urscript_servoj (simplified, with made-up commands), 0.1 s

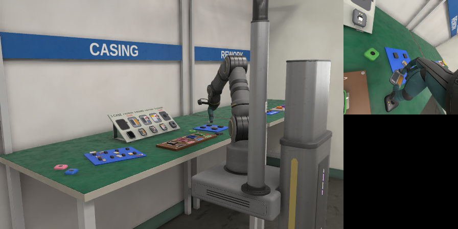R joints 47 23 5 95 -19 27 25, 442 -368 64, 0 0 -100, 59 -81 0, 21, tips 14 15 91, 14 62 92, 5 37 58. Torso joints 418. Base. Camera -432 1001 364, 64 -76 -15, -77 -64 -2
servoj([0.8202, 0.4037, 0.0837, 1.6514, -0.3286, 0.4699, 0.4324])
rq_move(188)
set_thumb([0.014, 0.015, 0.091])
set_index([0.014, 0.062, 0.092])
set_middle([0.005, 0.037, 0.058])
set_torso([0.418])
set_base([0.000, 0.000, 0.0000])

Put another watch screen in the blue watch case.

servoj([1.1373, 0.2693, 0.4748, 1.8964, 0.0117, 0.3719, -0.2224])
rq_move(199)
set_thumb([0.014, 0.017, 0.090])
set_index([0.014, 0.059, 0.091])
set_base([0.000, 0.000, 0.0005])
